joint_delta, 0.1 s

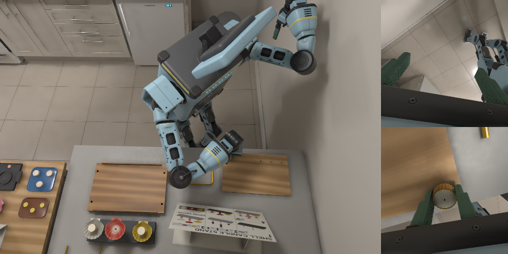R joints 82 34 -88 121 -113 91 140, 345 -105 38, 0 0 -100, -79 -61 0, 35. L joints 118 4 49 130 53 110 34, 130 477 374, -1 0 -100, 0 -100 0, 110. Torso joints 481. Base. Camera 591 -582 1378, -34 30 -89, 69 73 -2

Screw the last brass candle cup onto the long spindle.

R504500504503506504502494
